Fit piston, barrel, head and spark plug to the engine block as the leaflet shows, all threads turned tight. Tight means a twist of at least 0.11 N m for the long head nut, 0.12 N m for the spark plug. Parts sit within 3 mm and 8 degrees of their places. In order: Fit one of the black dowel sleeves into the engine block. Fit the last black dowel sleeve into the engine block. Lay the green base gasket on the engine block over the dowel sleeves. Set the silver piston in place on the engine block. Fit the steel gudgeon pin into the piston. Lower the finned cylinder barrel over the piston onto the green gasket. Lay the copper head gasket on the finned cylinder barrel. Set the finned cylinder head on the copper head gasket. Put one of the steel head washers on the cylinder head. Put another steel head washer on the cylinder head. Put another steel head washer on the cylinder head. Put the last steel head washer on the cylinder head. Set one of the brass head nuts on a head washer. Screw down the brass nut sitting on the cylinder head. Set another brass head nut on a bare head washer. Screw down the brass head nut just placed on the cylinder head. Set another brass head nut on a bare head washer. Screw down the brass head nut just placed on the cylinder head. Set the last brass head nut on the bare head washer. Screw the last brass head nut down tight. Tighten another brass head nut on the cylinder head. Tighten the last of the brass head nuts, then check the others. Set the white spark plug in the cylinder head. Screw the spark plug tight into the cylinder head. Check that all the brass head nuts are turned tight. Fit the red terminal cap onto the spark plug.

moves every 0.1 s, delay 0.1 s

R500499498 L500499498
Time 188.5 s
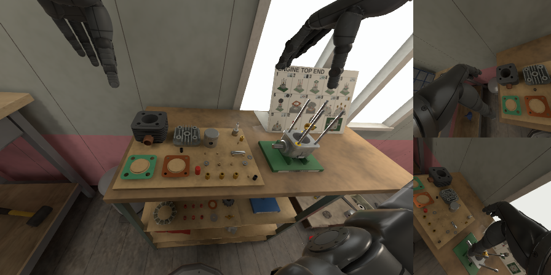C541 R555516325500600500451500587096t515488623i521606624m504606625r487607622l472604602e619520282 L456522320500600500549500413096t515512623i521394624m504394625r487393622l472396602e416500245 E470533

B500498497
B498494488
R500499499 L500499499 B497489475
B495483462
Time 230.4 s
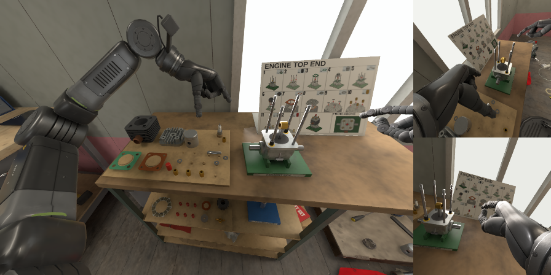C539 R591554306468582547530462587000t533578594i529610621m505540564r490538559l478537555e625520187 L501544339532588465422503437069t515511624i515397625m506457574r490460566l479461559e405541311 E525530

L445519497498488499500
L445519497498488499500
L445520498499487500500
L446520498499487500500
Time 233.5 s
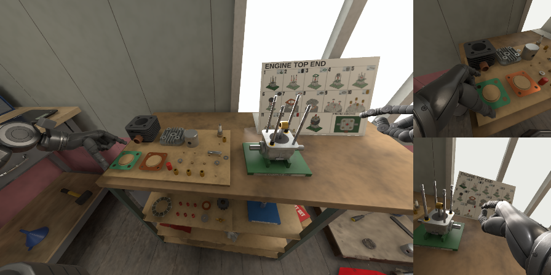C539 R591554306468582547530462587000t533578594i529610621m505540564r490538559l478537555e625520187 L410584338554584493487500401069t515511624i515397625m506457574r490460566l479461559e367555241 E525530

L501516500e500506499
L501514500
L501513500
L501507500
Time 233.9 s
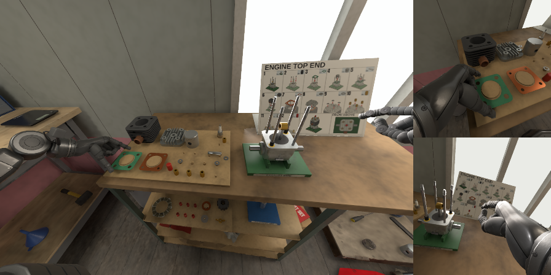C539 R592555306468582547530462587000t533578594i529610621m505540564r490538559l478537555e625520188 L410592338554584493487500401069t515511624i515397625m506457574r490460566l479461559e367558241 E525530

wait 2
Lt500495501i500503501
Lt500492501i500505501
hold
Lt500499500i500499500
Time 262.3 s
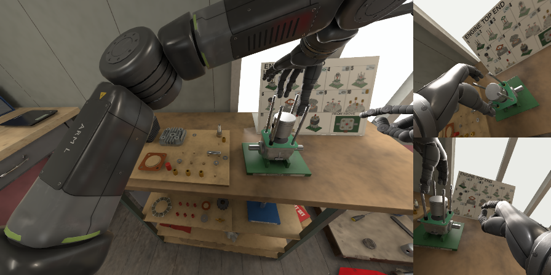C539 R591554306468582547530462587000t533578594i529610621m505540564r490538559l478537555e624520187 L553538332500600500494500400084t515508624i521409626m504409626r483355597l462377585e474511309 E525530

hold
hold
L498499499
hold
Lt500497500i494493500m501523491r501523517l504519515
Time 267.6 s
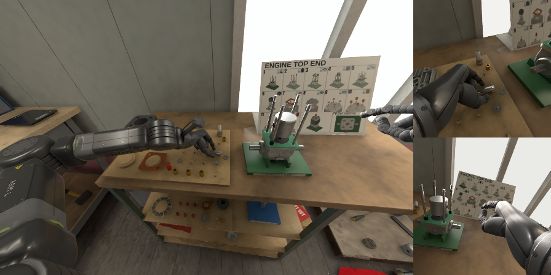C539 R591554306468582547530462587000t533578594i529610621m505540564r490538559l478537555e625520187 L500593341553585493487500401012t516472624i516434625m506456575r490460566l479461560e394554304 E525530

hold
Lt499497500i500502500m500500499r500500499l500500499
Lt500491498i501508498m500500497r500500497l500500498
L500502499t500485496i501513496l501500497e500497500
L501503500t498503501i499497501m500500501r500500501l500500501
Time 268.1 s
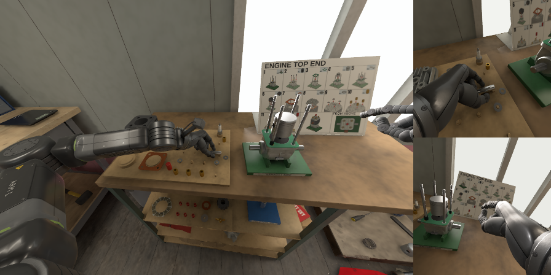C539 R591554306468582547530462587000t533578594i529610621m505540564r490538559l478537555e625520187 L500593341552585493487500401008t516470624i516437625m506456573r490460565l479461559e394554304 E525530

L501503500t498508502i499493502
Lt497509502i499492502
L500504499500500500500t497509502i499493502
Lt497510502i499493502
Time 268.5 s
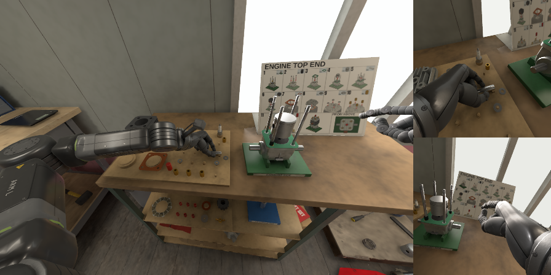C539 R592555306468582547530462587000t533578594i529610621m505540564r490538559l478537555e625520188 L500593342553585493487500401006t517468624i516437625m506456574r490460566l479461560e394554304 E525530

L500504499t496510501i498493501
Lt496510501
Li498493501
L499499500500500500500t496508501
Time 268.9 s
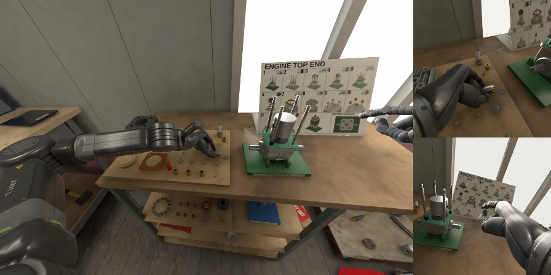C539 R592555306468582547530462587000t533578594i529610621m505540564r490538559l478537555e625520188 L501593342553584494487501401011t516472624i515435625m506456574r490460566l478461560e394554304 E525530

Lt495508501
L500500500
L500501499t496503500i500500499
Lt497502500i501503499
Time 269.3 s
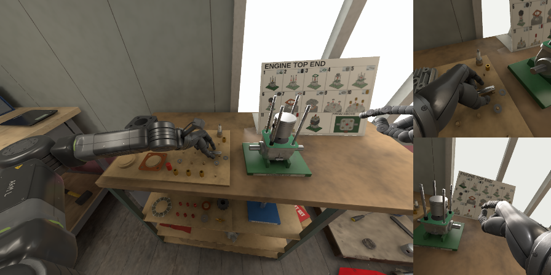C539 R591555306468582547530462587000t533578594i529610621m505540564r490538559l478537555e625520187 L500593342553584494487501401019t515477625i514429626m506456574r490460566l478461560e394554304 E525530

L499502499500499501500t497501500i501504500
L499503499500498501500t497500500i500503500
L499504499500497501500t497499500
Lt497498500
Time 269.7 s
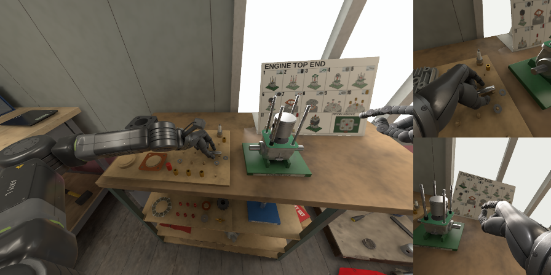C539 R591555306468582547530462587000t533578594i529610621m505540564r490538559l478537555e625520188 L500593342553585495489501401017t515477625i515433626m506456574r490460566l478461560e394554304 E525530

L500504500
Lt496497500
Lt496497499
Lt498495499i500503500
Lt499492499i500506500
Lt500493500i501506500
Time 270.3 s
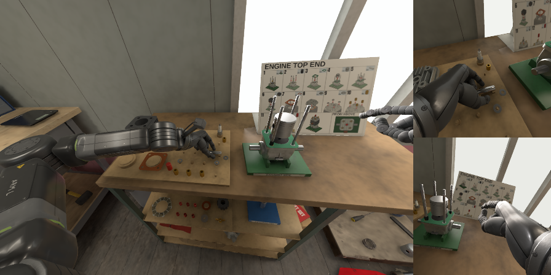C539 R592555306468582547530462587000t533578594i529610621m505540564r490538559l478537555e625520188 L500593342553585495490500401016t515476625i515434626m506456574r490460566l478461560e394554305 E525530

Lt500493500i501506500
Lt499494500i501506500
Lt498493499i500506500
R500500500 Lt498492499i501507500
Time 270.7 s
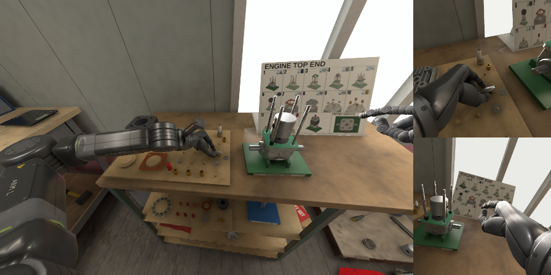C539 R592555306468582547530462587000t533578594i529610621m505540564r490538559l478537555e625520188 L500593342553585495490500401006t517470625i516442626m506456574r490460566l478461560e394554305 E525530

Lt498496499i500503499
Lt498491497i501507497m500500499r500500499l500500499
Lt499486495i502513494m500500497r500500497l501500497
L500503499t500481494i503515493
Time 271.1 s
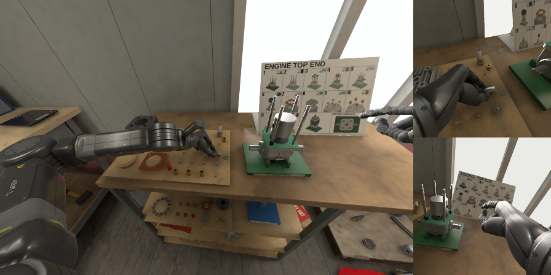C539 R592555306468582547530462587000t533578594i529610621m505540564r490538559l478537555e625520187 L500593342553585495490501400004t517470625i516445626m506456574r490460565l478461559e394554304 E525530

Lm500500497r500500497l501499497
Lt500483495m500500497r500500497l501500497
Lm500500497r500500497l500500498
Lm500500497r500500497l500500498
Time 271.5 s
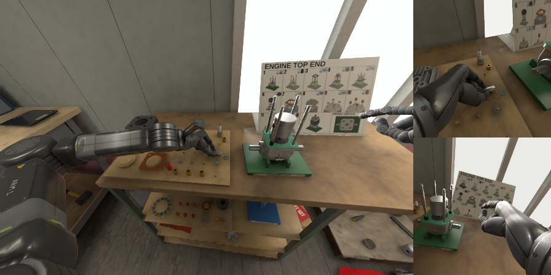C539 R592555306468582547530462587000t533578594i529610621m505540564r490538559l478537555e625520187 L500593342553585495490501400002t517467625i517444626m506456570r490460562l479460556e394554304 E525530

hold
L500501499m500500497r500499497l500499498
L500498499
L501492499m500500497l500499498
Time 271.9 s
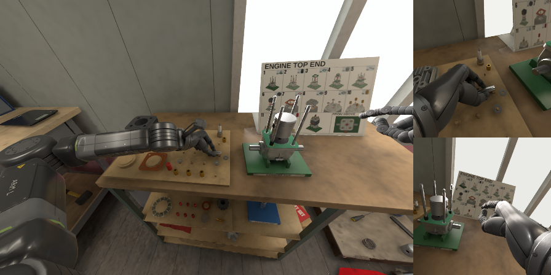C539 R592555306468582547530462587000t533578594i529610621m505540564r490538559l478537555e625520187 L500593342553585495490500400003t517467625i517444626m506456566r491460558l479460553e394554304 E525530

L502483499t500487496i502514495m500500497r499499499
L507476498500500500500t500491498i501509497m500499498l500499499
L517472496t501492498i501508497r499498499
L528470494m500500501r500499500l500500501
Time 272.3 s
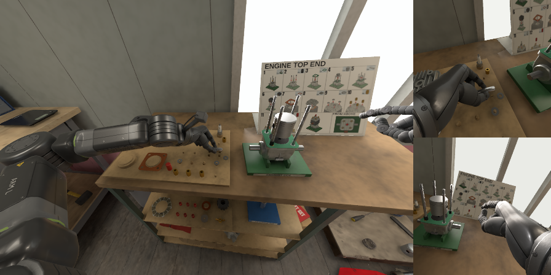C539 R591555306468582547530462587000t533578594i529610621m505540564r490538559l478537555e625520187 L504585341553585495490500400004t516468625i516444626m506455563r490458557l478459551e397551307 E525530

L535468493e534484523
L538466492r500500501
L538465492
L537466492
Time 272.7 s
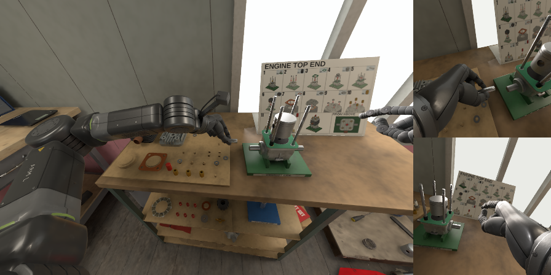C539 R591555306468582547530462587000t533578594i529610621m505540564r490538559l478537555e625520187 L516574339553585495490500400004t516468625i516443626m506456564r490458557l478459552e408547314 E525530

L536467493
L532472494
L524478495e527484506
L514486496500499499500
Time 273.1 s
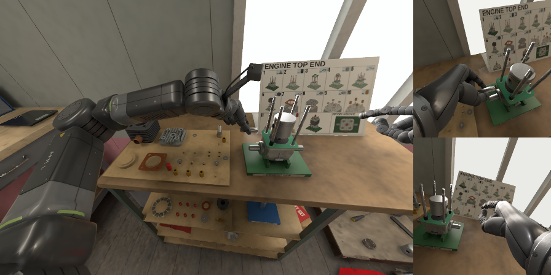C539 R591555306468582547530462587000t533578594i529610621m505540564r490538559l478537555e624520187 L531562336552585495490500400004t516468625i517443626m506456564r490458558l478459552e426538320 E525530

L505492498
hold
hold
hold
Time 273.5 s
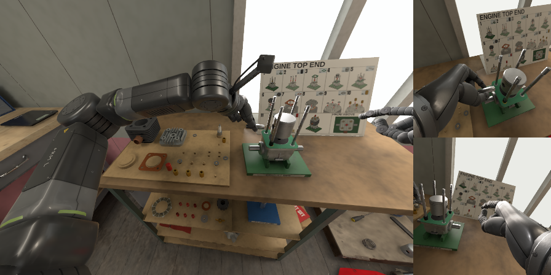C539 R591555306468582547530462587000t533578594i529610621m505540564r490538559l478537555e625520187 L533560336553585495491500400004t516468625i517443626m506456564r490458558l478459552e428537321 E525530

Lt502491498m500500501
hold
hold
hold
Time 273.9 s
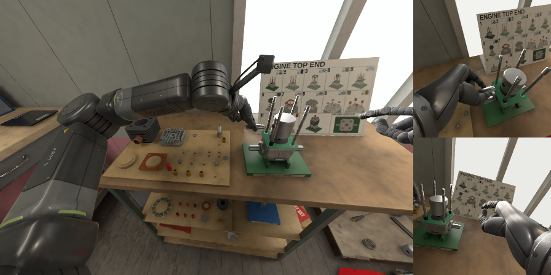C539 R591555306468582547530462587000t533578594i529610621m505540564r490538559l478537555e625520187 L533560336553585495491500400004t517468625i517443626m506456565r490458558l478459552e427537321 E525530

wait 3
L503499499500501500500
L508498498
L512498498
L511497498
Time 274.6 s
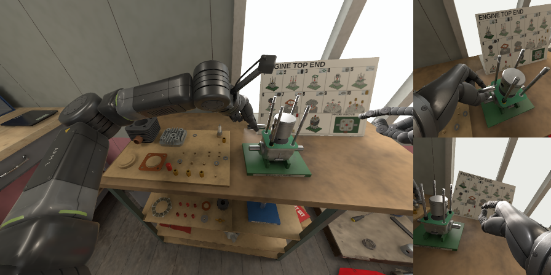C539 R591555306468582547530462587000t533578594i529610621m505540564r490538559l478537555e625520187 L534560336553585495490500400004t517468625i517443626m506456565r490458558l478459552e429537321 E525530

L507498499
L502498499500501499500
hold
hold
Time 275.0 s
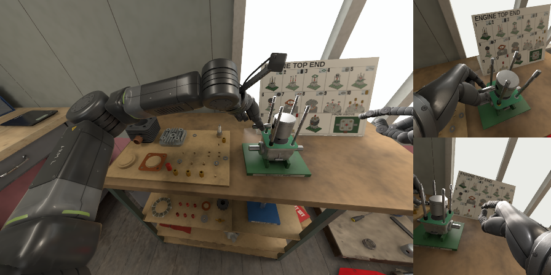C539 R591555306468582547530462587000t533578594i529610621m505540564r490538559l478537555e624520187 L538560335553585494490500401004t517468625i517443626m506456565r490458558l478459552e432537322 E525530

hold
hold
L502499498500500501500
L504498498
L506498498
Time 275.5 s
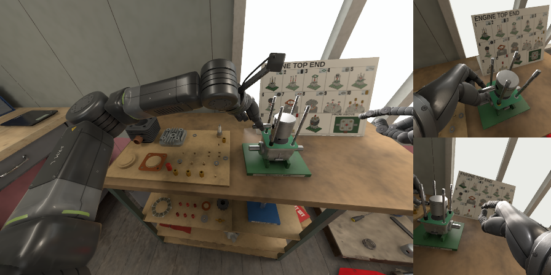C539 R591555306468582547530462587000t533578594i529610621m505540564r490538559l478537555e625520187 L538560335553585494489500401004t517468625i517443626m506456565r490458558l478459552e432537322 E525530

L505499498
L503499498
hold
hold
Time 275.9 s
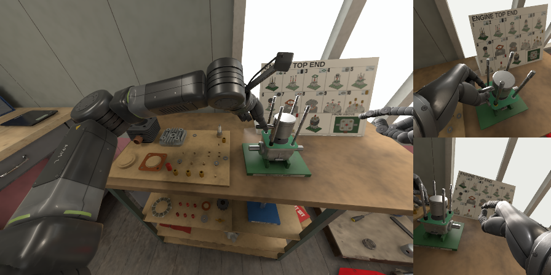C539 R591555306468582547530462587000t533578594i529610621m505540564r490538559l478537555e625520187 L540560335553585494489500401004t517468625i516443626m506456565r490458558l478459552e435536322 E525530

hold
hold
L502499499
L505499499
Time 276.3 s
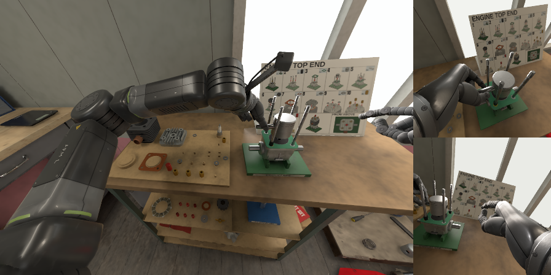C539 R591555306468582547530462587000t533578594i529610621m505540564r490538559l478537555e625520187 L540559335553585494489500401004t517468625i516443626m506456565r490458558l478459552e435536322 E525530

L507499499
L507499499
L506499499
L506499498
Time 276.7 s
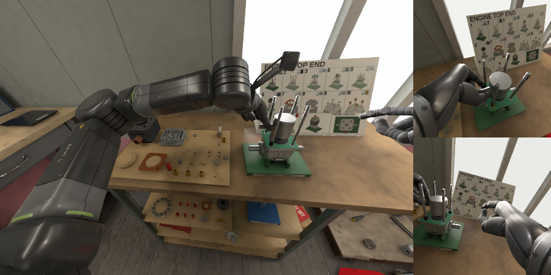C539 R591555306468582547530462587000t533578594i529610621m505540564r490538559l478537555e625520187 L543560335553585494489500401004t517468625i516443626m506456565r490458558l478459552e438536323 E525530

hold
hold
hold
Lt500494498i500506498
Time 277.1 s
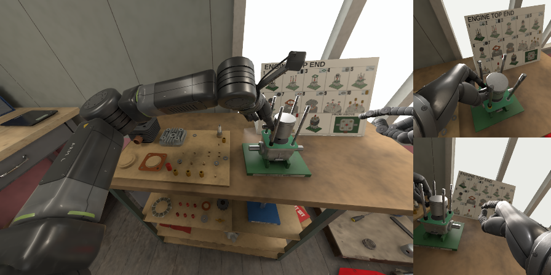C539 R591555306468582547530462587000t533578594i529610621m505540564r490538559l478537555e625520187 L545560334553585494489500401003t518468625i516443626m506456565r490458558l478459552e440536323 E525530

Lt500498499i500502499
Lt500501500i500499500
Lt500501500
L499499500t500502500i500498500
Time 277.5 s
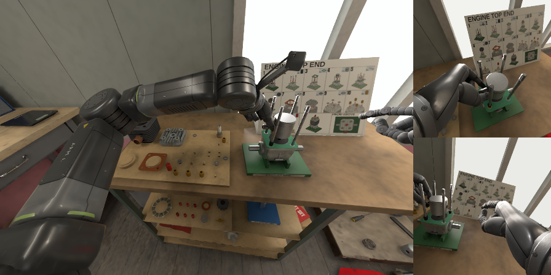C539 R591555306468582547530462587000t533578594i529610621m505540564r490538559l478537555e625520187 L545560334553585494489500401005t518469625i516442626m506455565r490458558l478459552e440536323 E525530

Lt500502500i500497500
Lt500505500i500493500m500500501r500500501l500500501
Lt498502500i499494500m500499503r500500503l500500503
Lm500501507r500500504l501502505
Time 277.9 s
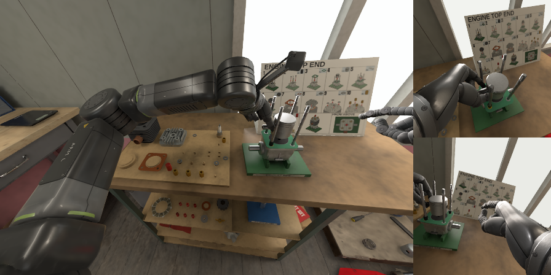C539 R591555306468582547530462587000t533578594i529610621m505540564r490538559l478537555e625520187 L545560335553585494489500401010t518472625i516439626m506455565r490458558l478459553e440536323 E525530

Lt498500499i499495500r500500504
Lt498500499i499496500r500500502l500500502
Lm500500502r500500502l500500502
Lm500500502r500500502
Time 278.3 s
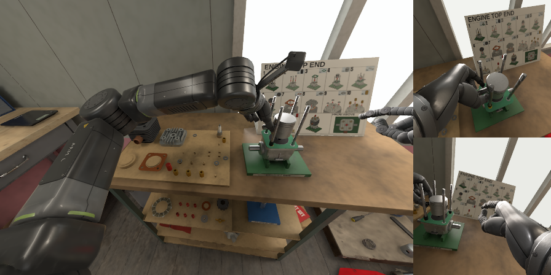C539 R592555306468582547530462587000t533578594i529610621m505540564r490538559l478537555e625520187 L545560334553585494489500401011t515472624i515435625m506457572r490458563l478460558e440536323 E525530

Li499497500
L498499500r500501501l501500501
L491499500i499497501r500501501
L483499501e483500498
L478499501i500501500r500501501e479500497
